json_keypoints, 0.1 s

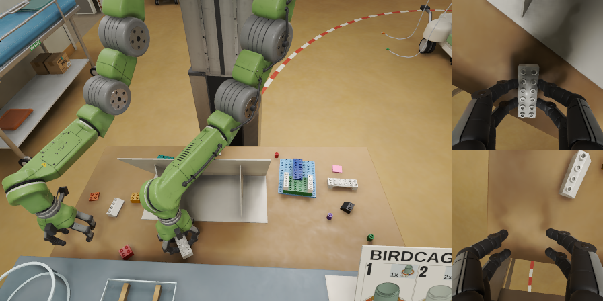R 544 -342 54, 0 0 -100, -34 94 0, 62, tips 19 -39 146, 18 39 147, -18 39 147, -18 -38 147. L 493 -22 30, 0 0 -100, -66 75 0, 25, tips 18 21 146, 18 -20 146, -18 -21 146, -18 21 146. Base. Camera 802 239 802, -66 -20 -73, -21 97 -7
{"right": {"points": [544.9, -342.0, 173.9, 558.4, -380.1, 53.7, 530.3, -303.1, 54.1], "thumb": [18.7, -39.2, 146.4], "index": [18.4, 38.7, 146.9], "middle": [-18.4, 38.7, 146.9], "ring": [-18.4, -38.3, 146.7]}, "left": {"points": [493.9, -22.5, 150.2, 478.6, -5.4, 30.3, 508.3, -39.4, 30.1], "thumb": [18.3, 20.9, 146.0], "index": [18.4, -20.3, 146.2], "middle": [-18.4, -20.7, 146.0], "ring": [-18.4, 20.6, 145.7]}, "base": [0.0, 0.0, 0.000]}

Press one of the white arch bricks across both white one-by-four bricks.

{"right": {"points": [544.7, -341.5, 174.2, 558.3, -379.9, 54.1, 530.2, -302.7, 54.3], "index": [18.4, 38.7, 146.6], "middle": [-18.4, 39.0, 146.9], "ring": [-18.4, -38.7, 146.7]}, "left": {"points": [489.1, 29.1, 166.5, 477.2, 39.2, 46.5, 500.0, 19.3, 46.4], "thumb": [18.3, -2.5, 135.8], "index": [18.4, 13.5, 129.7], "middle": [-18.4, 12.0, 129.9], "ring": [-18.4, -11.9, 130.3]}, "base": [-0.1, 0.1, 0.000]}
